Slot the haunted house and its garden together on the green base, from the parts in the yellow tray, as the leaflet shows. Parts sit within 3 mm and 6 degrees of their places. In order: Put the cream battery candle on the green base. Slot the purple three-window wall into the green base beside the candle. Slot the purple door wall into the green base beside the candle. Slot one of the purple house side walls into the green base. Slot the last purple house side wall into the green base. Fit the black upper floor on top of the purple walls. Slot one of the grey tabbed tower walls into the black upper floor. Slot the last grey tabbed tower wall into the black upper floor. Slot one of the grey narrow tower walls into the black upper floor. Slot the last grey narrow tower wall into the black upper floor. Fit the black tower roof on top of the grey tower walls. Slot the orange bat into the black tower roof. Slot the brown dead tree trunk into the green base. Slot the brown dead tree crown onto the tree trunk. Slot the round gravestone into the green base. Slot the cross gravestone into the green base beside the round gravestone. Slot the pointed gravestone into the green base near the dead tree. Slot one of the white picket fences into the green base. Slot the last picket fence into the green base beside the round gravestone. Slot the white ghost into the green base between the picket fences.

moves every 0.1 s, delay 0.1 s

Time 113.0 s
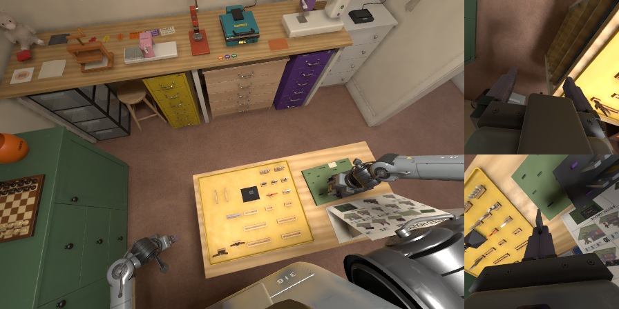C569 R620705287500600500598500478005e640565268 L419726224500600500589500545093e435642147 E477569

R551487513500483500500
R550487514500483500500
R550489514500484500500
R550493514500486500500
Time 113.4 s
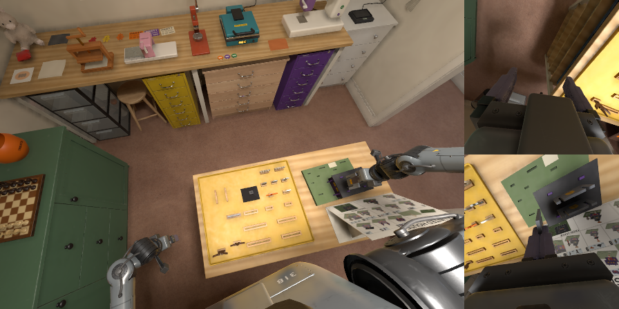C569 R645699294500600500600500508005e639558269 L419726224500600500589500545093e435642147 E477569

R550498514500487500500
R547504513500489499500
R535513509501494499500
R521518505501498500500
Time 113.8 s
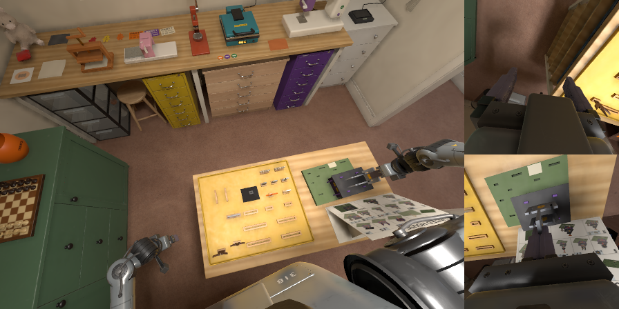C569 R665698299500600500597500525005e640563268 L419726224500600500589500545093e435642147 E477569

R509515502
R502507502500500499500
R500502500
hold
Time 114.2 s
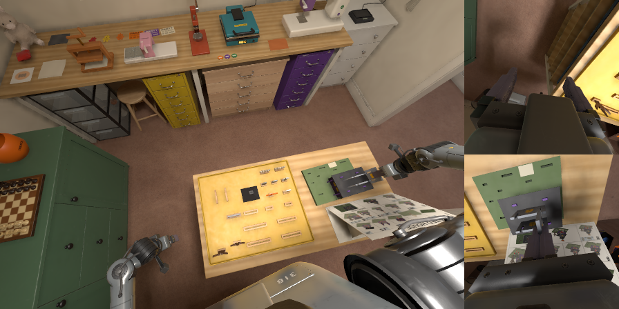C569 R670704301500600500596500527005e641572267 L419726224500600500589500545093e435642147 E477569

R500501500
hold
hold
R499501500
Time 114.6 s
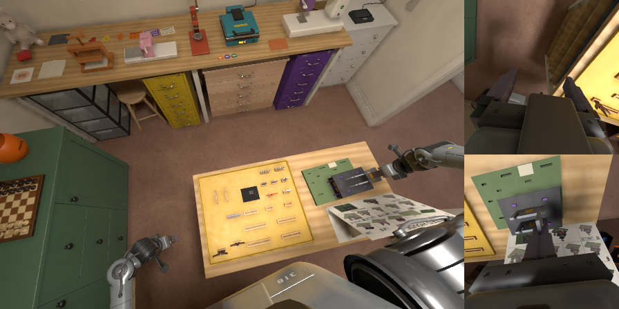C569 R670705301500600500596500527005e641572266 L419726224500600500589500545093e435642147 E477569

R499504500
R499507501
R500509501
R500512500
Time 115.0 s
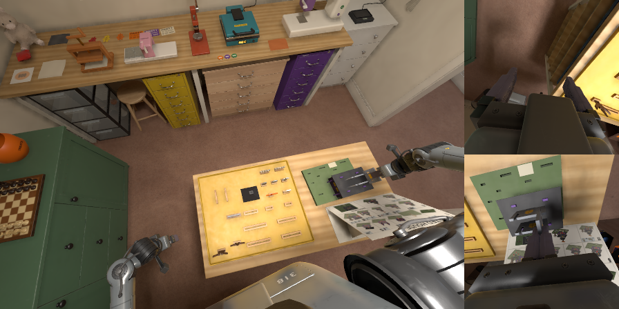C569 R670707301500600500596500527005e641574266 L419726224500600500589500545093e435642147 E477569

R500514499
R499515500
R500515501
R500513500
